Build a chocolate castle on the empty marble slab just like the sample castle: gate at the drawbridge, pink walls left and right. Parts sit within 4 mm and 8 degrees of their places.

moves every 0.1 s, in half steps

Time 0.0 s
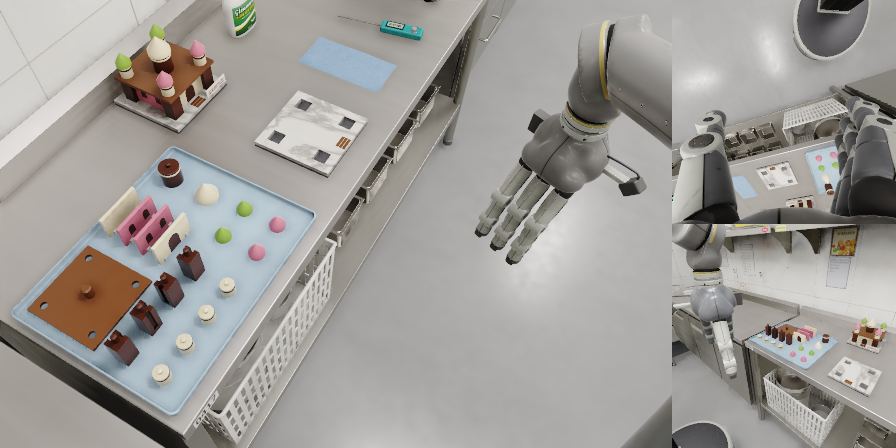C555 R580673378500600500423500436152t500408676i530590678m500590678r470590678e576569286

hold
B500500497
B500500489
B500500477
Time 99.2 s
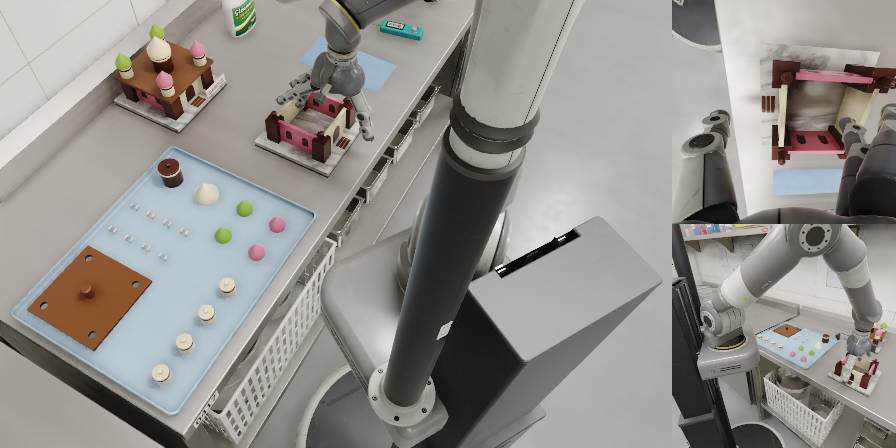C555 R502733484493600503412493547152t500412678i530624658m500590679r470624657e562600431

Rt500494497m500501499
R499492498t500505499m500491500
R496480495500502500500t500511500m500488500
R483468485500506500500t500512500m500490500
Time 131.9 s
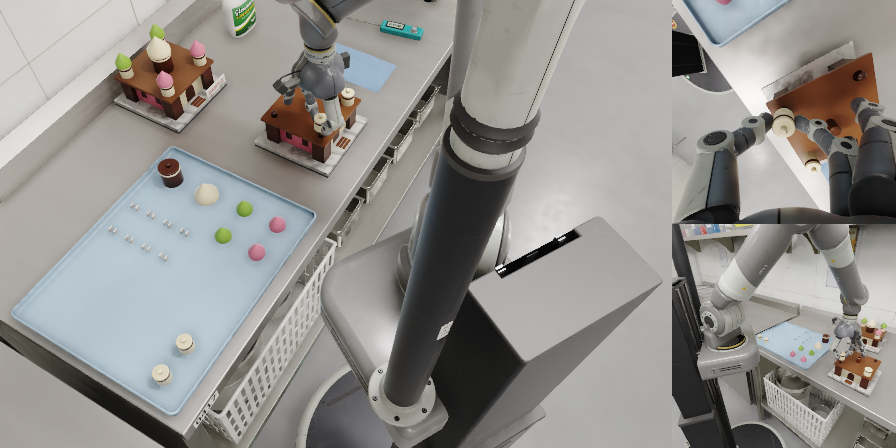C555 R495723471500600500449500586024t500475675i530595676m500522678r470600675e552589422

R499522498
R502518499
R500516500
R500516500
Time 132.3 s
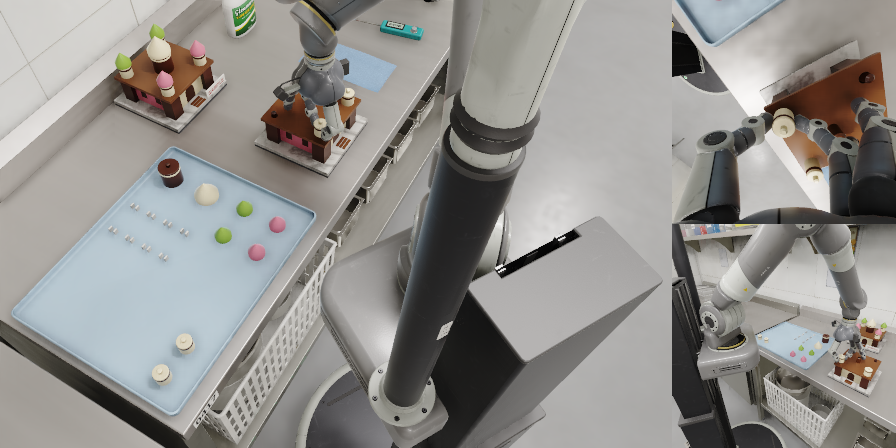C555 R495727471500600500449500586024t500475675i530595676m500522678r470602674e551591424

R500516497
R500510497
hold
R500502500
hold
Rt500505499m500492498r500499501
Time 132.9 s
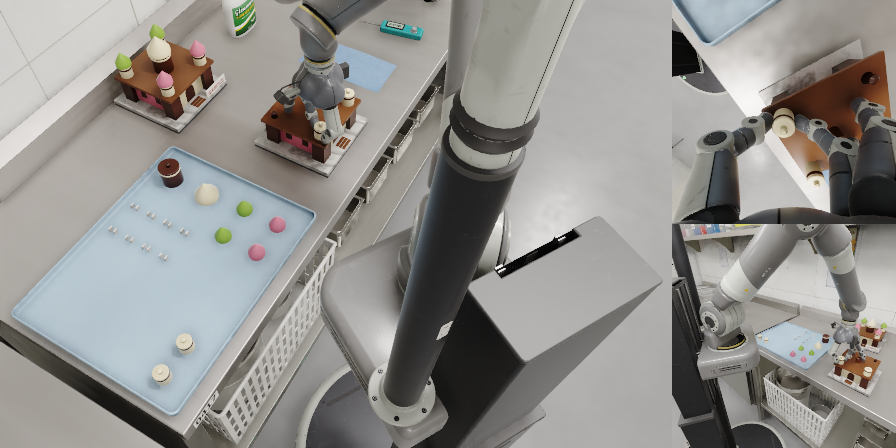C555 R495728471500600500449500586025t500474675i530595676m500522678r470603673e550592425

Rt500502499m500497499r500499500
Rt500499500m500501500r500499500
Rt500498500m500502500r500499500
Rt500497500m500503500
Rr500499501
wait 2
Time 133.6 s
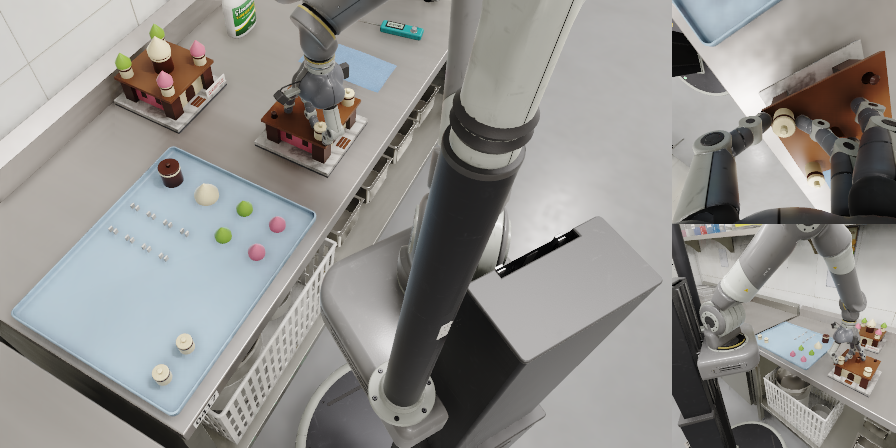C555 R495728471500600500449500586032t500471676i530595676m500526678r470604673e550592425

R500498500t500497500i500504498m500504500r500501499
R500486500t500496500i500514492m500506500r500506496
R500470497t500496500i500517491r500516489
R496456488t500497500i500520488r500516489
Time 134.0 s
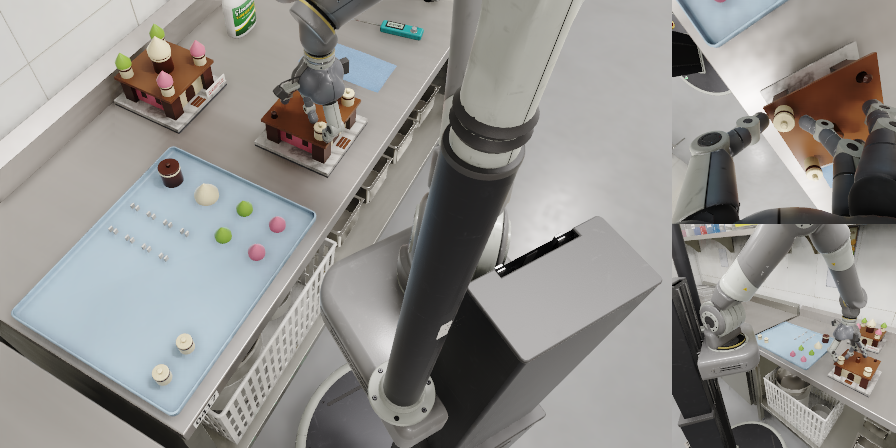C555 R495724471500600500449500586041t500467676i530610668m500531678r470614666e551590423

R487450474i500515489r500513490
R473454450i500510492r500507494
R460464427i500506495e489468457
R453478412r500503497
